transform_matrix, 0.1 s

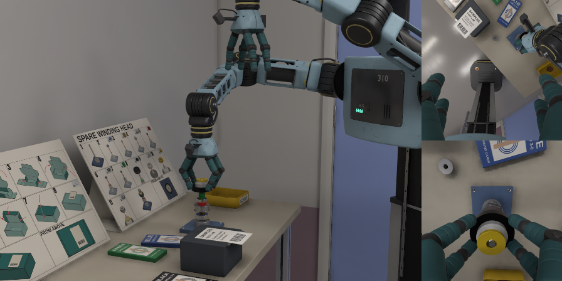R 529 -218 131, 0 0 -100, 67 -74 0, 37, tips 19 -26 131, 19 28 131, -19 28 131, -19 -27 131. L 470 -72 458, 0 0 -100, 0 -100 0, 112, tips 19 66 131, 19 -66 131, -19 -66 131, -19 66 131. Base. Camera 1129 1090 498, -43 -89 -17, -90 43 -1
right matrix: 0.739 0.674 -0.002 0.529 0.674 -0.739 -0.002 -0.218 -0.003 0.000 -1.000 0.131; gripper: 0.037; thumb: 0.019 -0.026 0.131; index: 0.019 0.028 0.131; middle: -0.019 0.028 0.131; ring: -0.019 -0.027 0.131
left matrix: 1.000 0.000 0.000 0.470 0.000 -1.000 0.003 -0.072 0.000 -0.003 -1.000 0.458; gripper: 0.112; thumb: 0.019 0.066 0.131; index: 0.019 -0.066 0.131; middle: -0.019 -0.066 0.131; ring: -0.019 0.066 0.131
base: 0.000 0.000 0.000

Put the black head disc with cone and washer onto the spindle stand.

right matrix: 0.739 0.674 0.001 0.529 0.674 -0.739 -0.001 -0.218 0.000 0.002 -1.000 0.124; gripper: 0.023; thumb: 0.019 -0.013 0.127; index: 0.019 0.008 0.125; middle: -0.019 0.008 0.125; ring: -0.019 -0.007 0.125
left matrix: 1.000 0.000 0.001 0.470 0.000 -1.000 0.002 -0.072 0.001 -0.002 -1.000 0.458
